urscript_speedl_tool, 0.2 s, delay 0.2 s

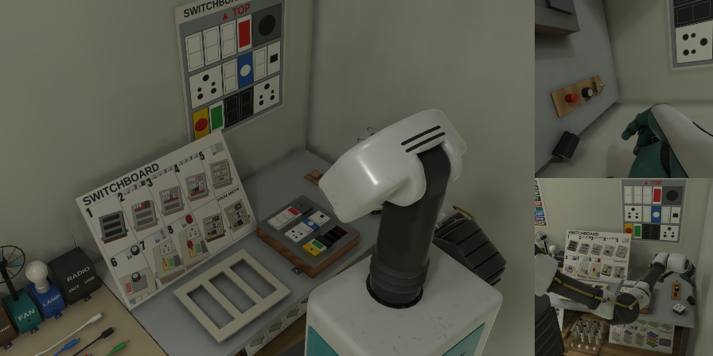R 311 909 1236, 31 78 54, -87 1 49, 34, tips 15 13 125, 15 81 126, 6 43 74, -10 40 66, -21 39 60. Base. Camera 1051, 0 63 78, 100 0 0

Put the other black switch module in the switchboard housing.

speedl(in_tool([0.091, 0.003, 0.120, -0.07, -0.07, -0.12]), a=5)
rq_move(163)
set_thumb([0.000, 0.000, 0.000])
set_index([0.000, 0.000, 0.000])
set_middle([0.000, 0.000, 0.000])
set_ring([0.000, 0.000, 0.000])
set_little([0.000, 0.000, 0.000])
set_base([0.000, 0.000, 0.00])
